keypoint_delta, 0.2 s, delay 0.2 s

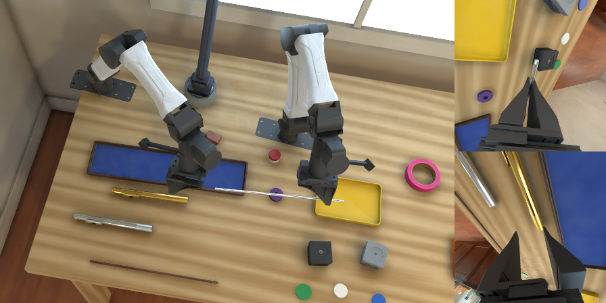R -46 1388 589, 1 93 -37, 27 35 90, 44. L 369 1340 535, -4 85 -52, -6 -52 -85, 5. Camera 1466, 7 89 45, 100 -7 0

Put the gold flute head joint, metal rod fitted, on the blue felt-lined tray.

R512508505495497495475501497 L507500500496500503496495494
